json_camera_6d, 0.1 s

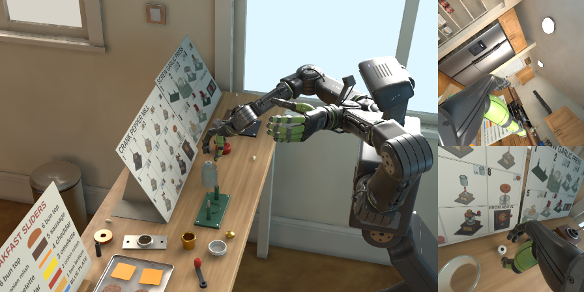R -26 29 2163, -22 88 42, -57 -46 68, 41, tips 15 19 124, 24 75 125, 7 76 125, -10 41 66, -21 39 59. L 134 -84 1472, -98 -21 1, 11 -48 87, 96, tips 15 12 123, 21 -106 124, 4 -106 125, -13 -107 122, -28 -104 102. Base. Camera 1291, 1 -83 -56
{"right": {"position": [-0.026, 0.029, 2.163], "rotation": [-0.795, 0.085, -0.600, -0.565, -0.463, 0.683], "gripper": 0.041, "thumb": [0.015, 0.019, 0.124], "index": [0.024, 0.075, 0.125], "middle": [0.007, 0.076, 0.125], "ring": [-0.010, 0.041, 0.066], "little": [-0.021, 0.039, 0.059]}, "left": {"position": [0.134, -0.084, 1.472], "rotation": [0.184, -0.852, -0.491, 0.111, -0.478, 0.871], "gripper": 0.096, "thumb": [0.015, 0.012, 0.123], "index": [0.021, -0.106, 0.124], "middle": [0.004, -0.106, 0.125], "ring": [-0.013, -0.107, 0.122], "little": [-0.028, -0.104, 0.102]}, "base": [0.000, 0.000, 0.000]}

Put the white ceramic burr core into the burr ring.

{"right": {"position": [-0.032, 0.046, 2.172], "rotation": [-0.795, 0.084, -0.600, -0.565, -0.463, 0.683], "gripper": 0.037, "thumb": [0.015, 0.024, 0.124], "index": [0.024, 0.073, 0.125], "middle": [0.007, 0.073, 0.125], "ring": [-0.010, 0.041, 0.066], "little": [-0.021, 0.039, 0.059]}, "left": {"position": [0.133, -0.084, 1.473], "rotation": [0.185, -0.851, -0.491, 0.111, -0.478, 0.871], "gripper": 0.096, "thumb": [0.015, 0.012, 0.123], "index": [0.021, -0.106, 0.124], "middle": [0.004, -0.106, 0.125], "ring": [-0.013, -0.107, 0.122], "little": [-0.028, -0.104, 0.102]}, "base": [0.000, 0.000, 0.000]}
